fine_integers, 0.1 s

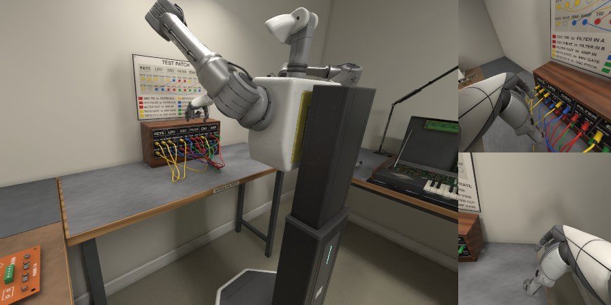R 498 -383 334, 12 23 -96, 88 -48 0, 45, tips 12 9 132, 16 94 135, 7 47 80, -11 44 71. L 534 79 274, 40 -16 -90, -37 -93 1, 45, tips 12 -9 133, 16 -93 134, 7 -47 80, -11 -43 71. Base. Camera -347 635 451, 71 -63 -32, -65 -76 6
49808,-38291,33397,-25638,-15266,-3426,4517,1191,898,13247,1619,9369,13458,699,4702,7995,-1112,4351,7088,53446,7850,27363,29277,-5617,6569,4486,1192,-915,13264,1643,-9343,13427,712,-4699,8040,-1076,-4326,7148,0,0,0

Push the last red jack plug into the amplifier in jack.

49784,-38270,33390,-25651,-15260,-3420,4527,1191,848,13340,1629,9346,13487,696,4742,7968,-1113,4351,7098,52848,13701,28655,28707,-8058,5745,4565,1162,-903,13269,1649,-9329,13435,713,-4701,8051,-1074,-4326,7157,-2,1,1
